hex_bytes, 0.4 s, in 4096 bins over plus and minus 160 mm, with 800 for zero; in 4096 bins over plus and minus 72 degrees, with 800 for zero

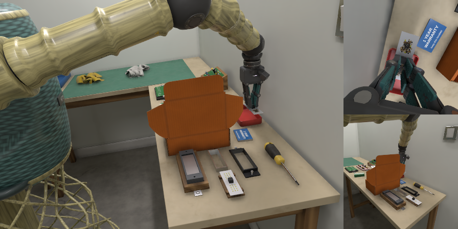R 273 448 1006, -1 100 0, -99 -1 -13, 12. Camera 549, -5 42 91, 99 12 0

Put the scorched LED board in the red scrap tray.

57681586A800800800EC3
